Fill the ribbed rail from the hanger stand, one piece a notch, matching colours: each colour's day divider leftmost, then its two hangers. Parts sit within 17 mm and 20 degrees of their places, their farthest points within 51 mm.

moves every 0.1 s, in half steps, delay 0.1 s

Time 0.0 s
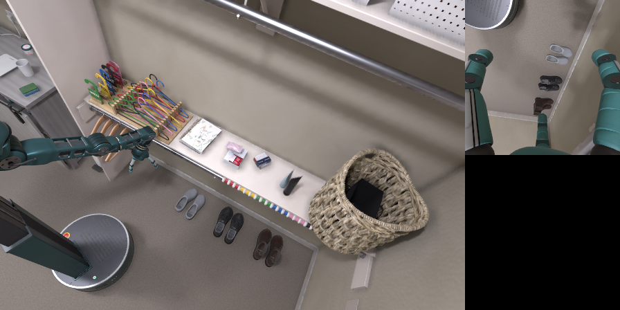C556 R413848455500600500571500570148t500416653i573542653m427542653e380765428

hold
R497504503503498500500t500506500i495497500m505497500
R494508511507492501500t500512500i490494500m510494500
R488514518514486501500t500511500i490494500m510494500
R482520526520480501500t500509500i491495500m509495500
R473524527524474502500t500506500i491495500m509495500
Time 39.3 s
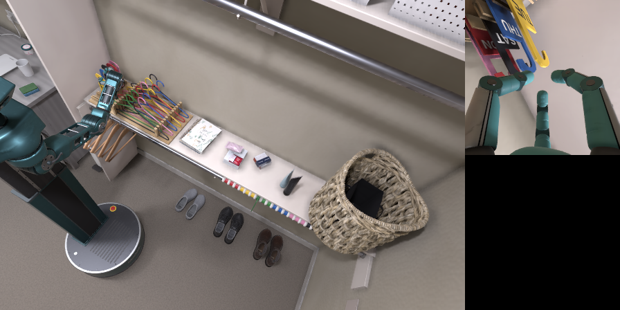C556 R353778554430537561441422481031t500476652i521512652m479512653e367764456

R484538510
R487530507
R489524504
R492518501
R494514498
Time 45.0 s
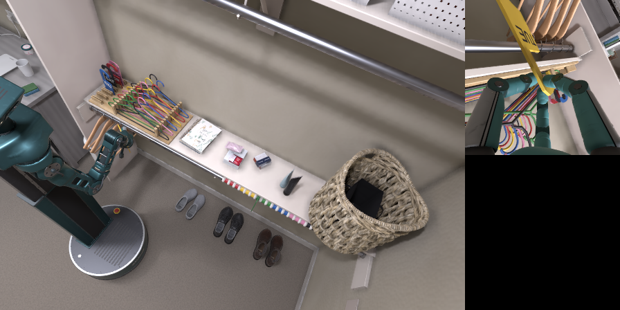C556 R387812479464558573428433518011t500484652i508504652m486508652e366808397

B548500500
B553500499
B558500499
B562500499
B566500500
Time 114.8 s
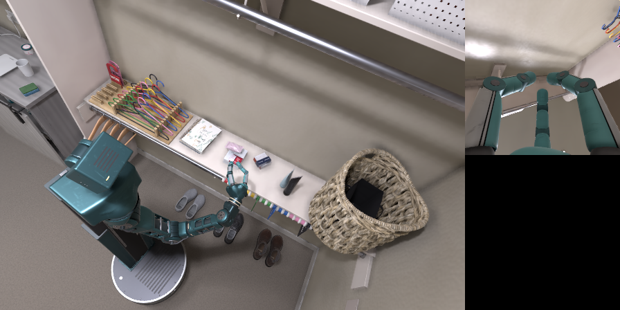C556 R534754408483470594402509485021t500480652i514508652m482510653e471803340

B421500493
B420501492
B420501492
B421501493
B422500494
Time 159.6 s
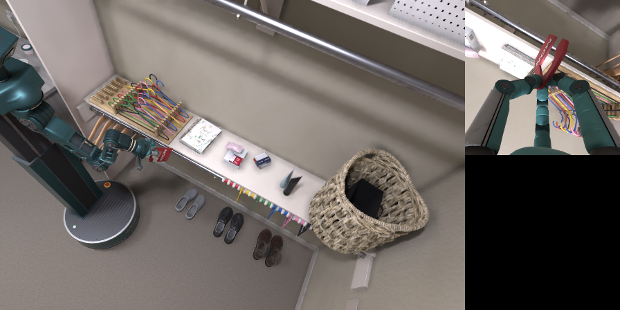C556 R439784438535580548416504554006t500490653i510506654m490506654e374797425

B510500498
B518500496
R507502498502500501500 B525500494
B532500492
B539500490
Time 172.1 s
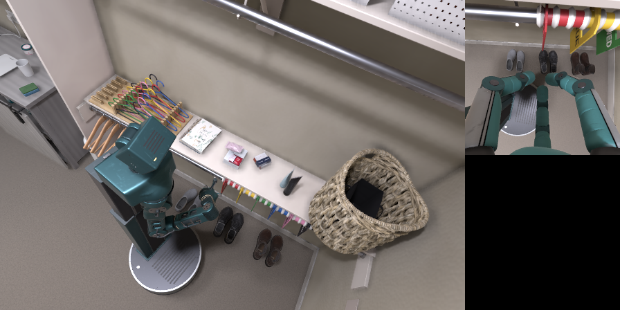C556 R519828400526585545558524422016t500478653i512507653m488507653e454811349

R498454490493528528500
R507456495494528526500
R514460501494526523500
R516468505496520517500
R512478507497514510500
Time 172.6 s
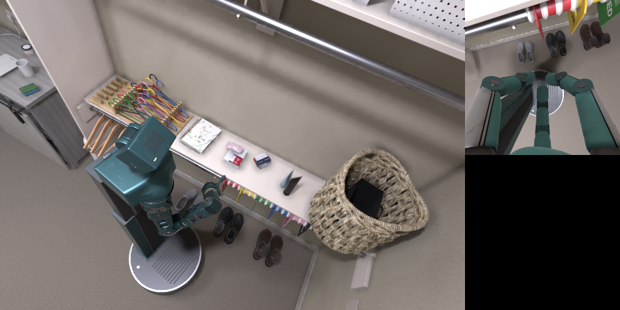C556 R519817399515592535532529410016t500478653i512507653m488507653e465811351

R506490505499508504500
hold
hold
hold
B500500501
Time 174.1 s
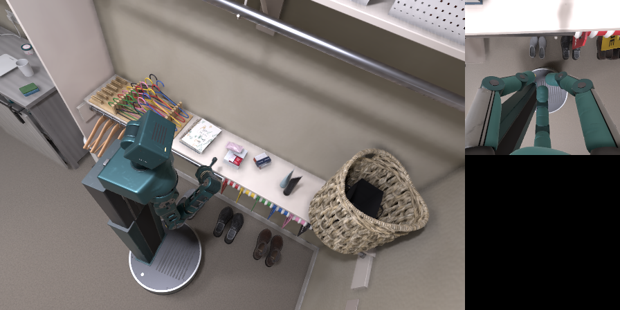C556 R507816420504593536552529420016t500478653i512507653m488507653e471811359

B500500570
B500500562
B500500552
B500500539
B500500525
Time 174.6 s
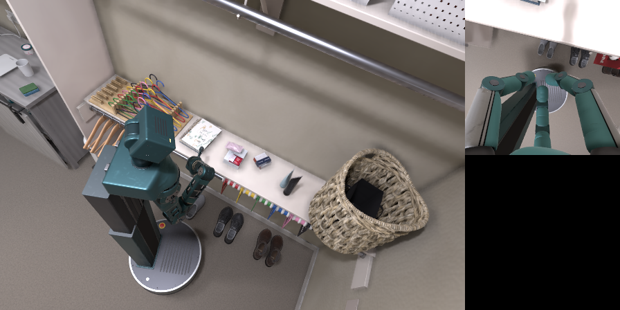C556 R491816433495593536570529434016t500478653i512507653m488507653e471811365

R501498498
B497500501
R501500498 B492500496
B486500495
B480500493
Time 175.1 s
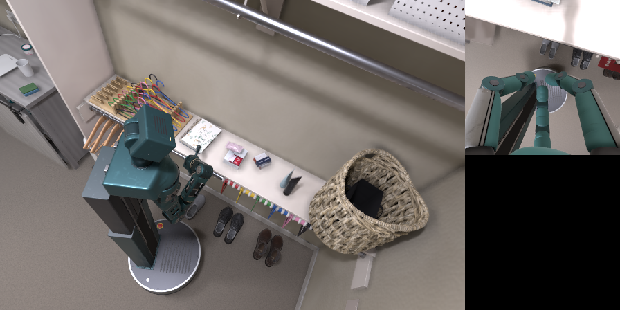C556 R488816434493593536572529438016t500478653i512507653m488507653e470811367

B474500492
B469500490
B464500488
B458501487
B453501485
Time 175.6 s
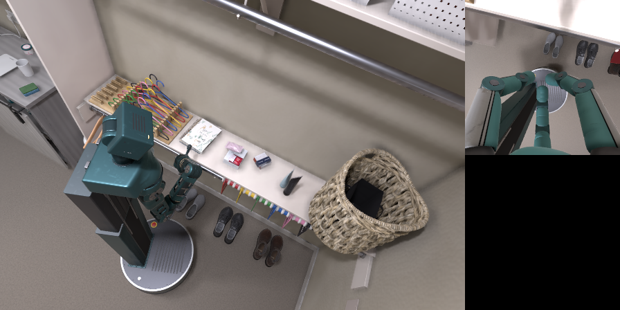C556 R474816434495593536570529435016t500478653i512507653m488507653e456811367

B449501485
B444501485
B440501483
B436501481
B434501480
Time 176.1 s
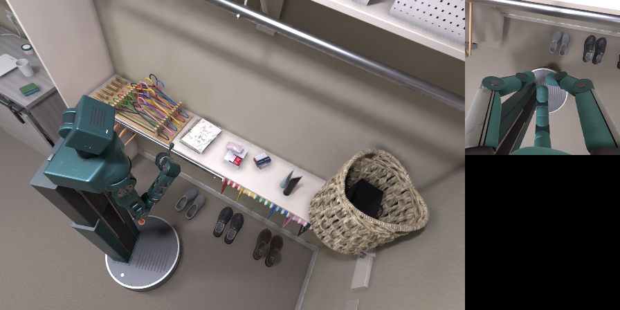C556 R450816435497593537566529431016t500478653i512507653m488507653e429811369

B431501479
B428502478
B425502477
B424502478
B423501479
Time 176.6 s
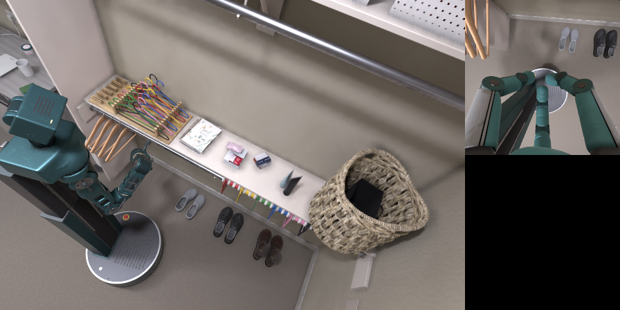C556 R419816439500593537560529426016t500478653i512507653m488507653e394811375

R500500500 B423502478
B422502477
B422502476
B422502478
B423502478
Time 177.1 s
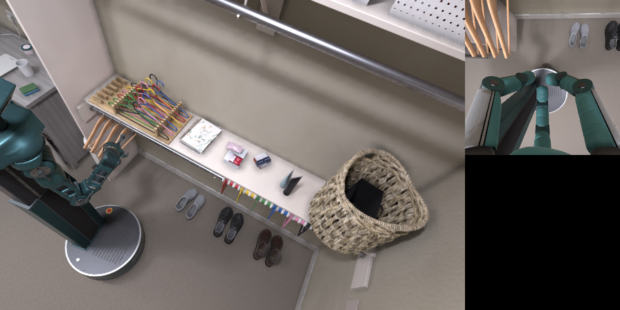C556 R389816445502593537555529422016t500478653i512507653m488507653e355811384

B426502479
B427501479
R503500500 B429501479
B432501480
B436501480
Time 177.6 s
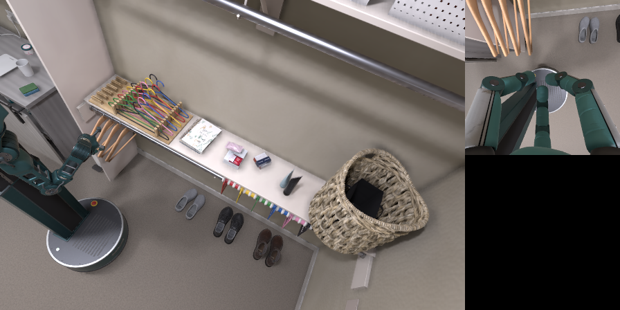C556 R354816455506593536548529417016t500478653i512507653m488507653e319811396

B439501482
B443501483
B447501484
B452501486
B457501487
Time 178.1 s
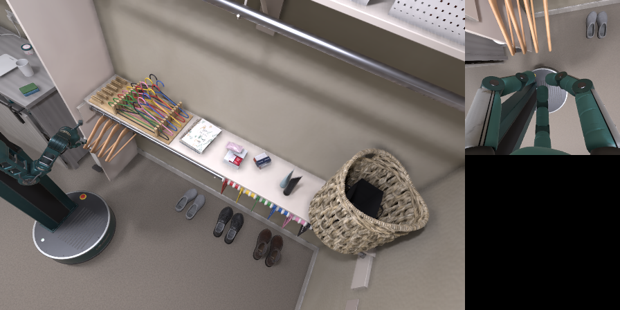C556 R330815464508593536543529414016t500478653i512507653m488507653e291811407

B462501489
B467501491
B473501493
B478500495
B484500497
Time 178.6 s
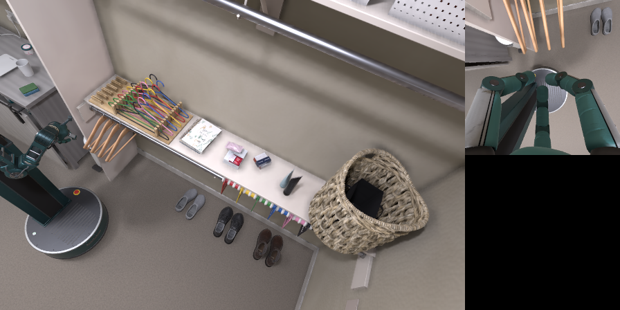C556 R317815470509593535539529413016t500478653i512507653m488507653e274811415

B490500497
hold
hold
hold
R514496508498504499500 B500500500
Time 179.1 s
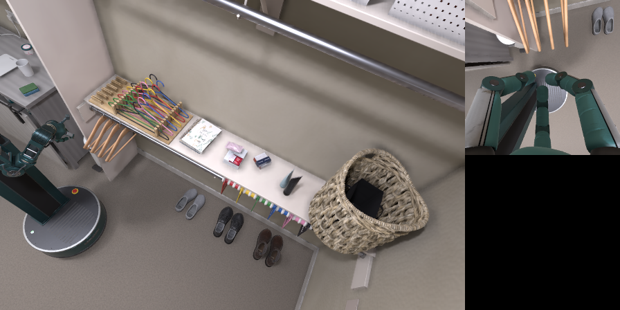C556 R314815471509593535539529413016t500478653i512507653m488507653e270811417

R526488521496510499500
R546478539496516499500
R561472552494522498500
R572464563495526496500
R574460567495528496500
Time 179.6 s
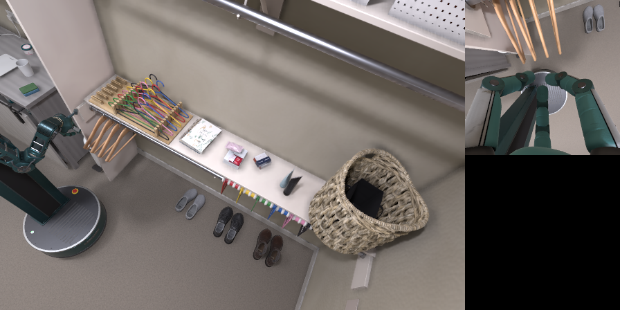C556 R323812478514594531530526408016t500478653i512507653m488507653e279809423

R573458569495528496500
R570458569494528495500
R569456571494530495500
R568456572494530495500
R569456574497530495500
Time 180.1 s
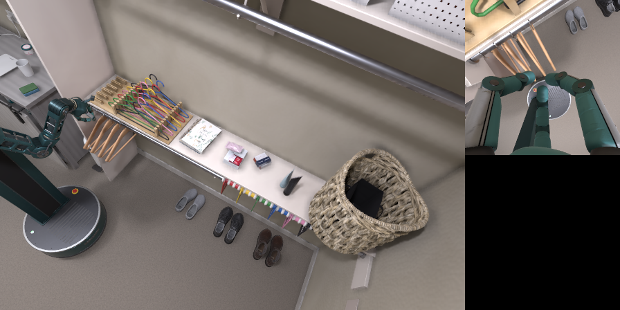C556 R343800497524595520504519402016t500478653i512507653m488507653e296800440

R568456575495532493500
R566456574495532493500
R564456577492532494500
R565460578492534494500
R564464577493534492500
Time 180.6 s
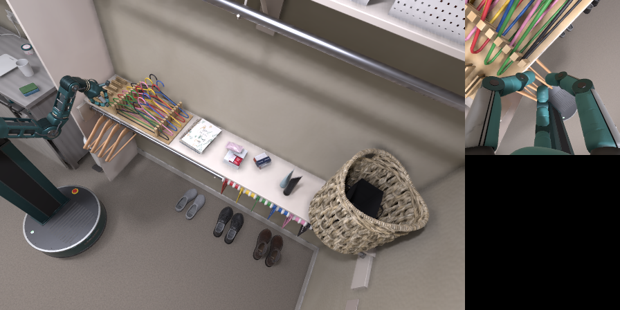C556 R359790514531595508479515403016t500478653i512507653m488507653e306785459

R560474569495530491500
R551488554495524491500
R537510527497514495500
R522524505500506497500
R511522493
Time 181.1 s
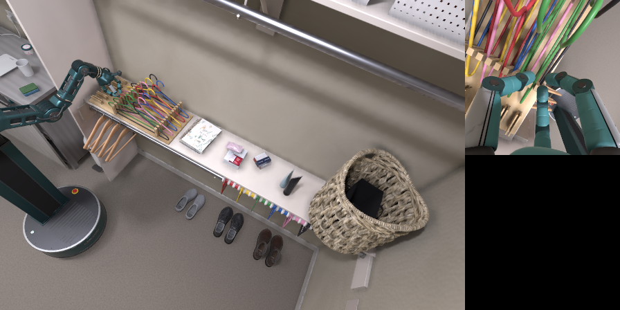C556 R373786530536593494457511410016t500478653i512507653m488507653e309767473

hold
hold
hold
hold
hold
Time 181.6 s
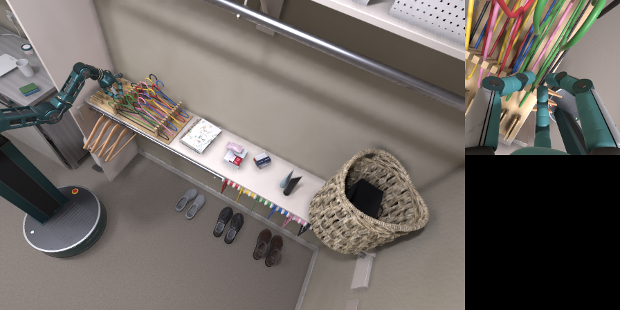C556 R374788529537593495457512410016t500478653i512507653m488507653e309769472

Rt500504500i506504499m494503499
hold
Ri507504500m493504500
Rm494503501
hold
hold
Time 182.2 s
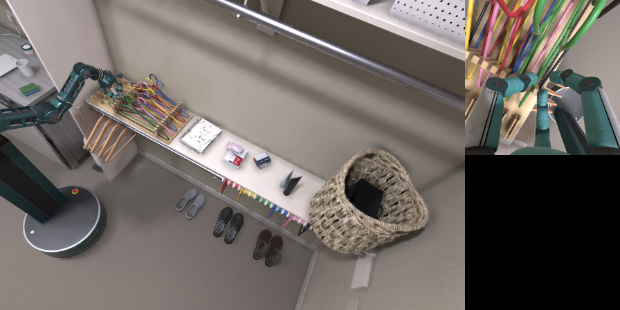C556 R374788529537593495457512410024t500482652i519511652m482511652e309769472

hold
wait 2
R503516497501500498500
R506534492
R512550489501500498500
R517552488
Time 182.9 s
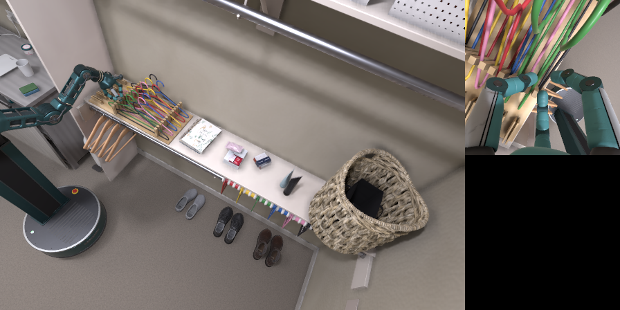C556 R374790529537593495457512410026t500482652i520511652m480512653e309771471

R518548491
R515540494
R511526499
R509516502
R505506504
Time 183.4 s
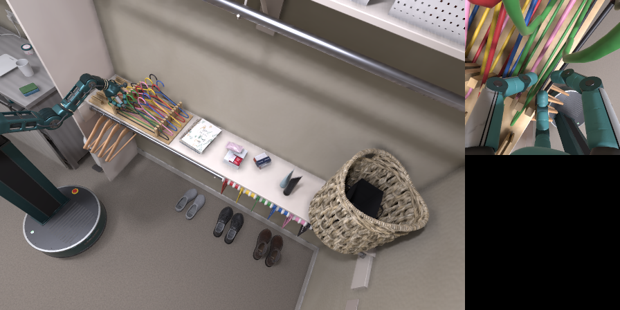C556 R379802527537593495457513410026t500482652i520511652m480512653e309775467

R503502503
Ri501501500
hold
Rt500506501i501501501
Rt500507500m501499499
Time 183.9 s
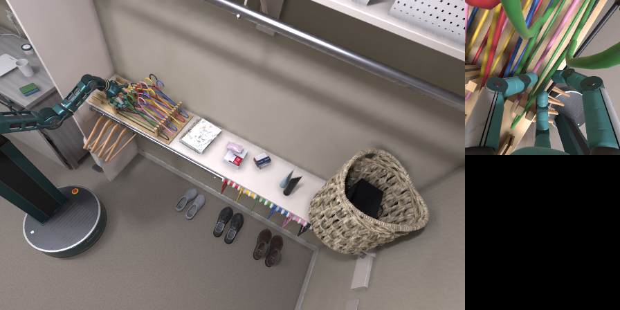C556 R379803527538593495457513410027t500482653i521512652m479512653e309774467

Rt500508499
Rt500509497i499499500
Ri499499499m502499499
Rt500507497
Rt500509496i498499498
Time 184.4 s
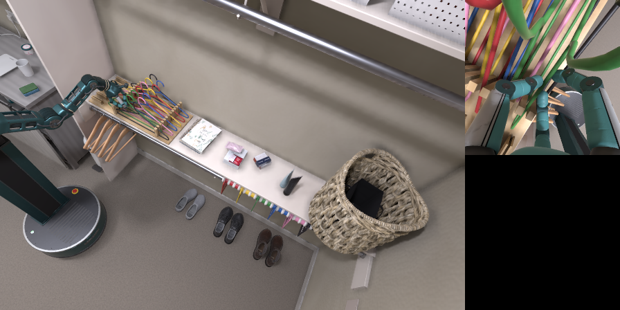C556 R379803527538593495457513410021t500492652i521512653m479512652e309774467

Rt500511495i497498498m503498499
hold
Rt500511495i496497499m504498500
Rt500511495i495497499m505497500
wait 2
R500486500500500497500
R500470500498500496500
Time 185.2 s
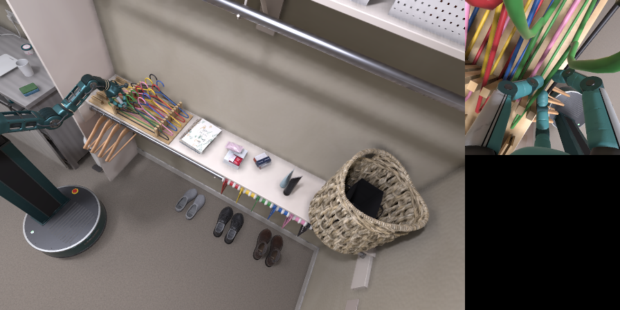C556 R379803527538593496457513410020t500493652i521512653m479512654e309774467

R499450502497500495500
R497436500497500495500
R496426502498500493500
R499420502498500493500
R499416502497500495500
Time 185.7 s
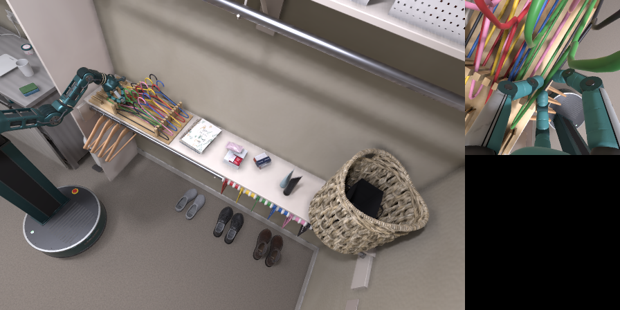C556 R379790527542591494458513410020t500493652i521512653m479512654e310770470

R500410500497500495500
R498402499
R498396499
R498394499498500499500
R500396500
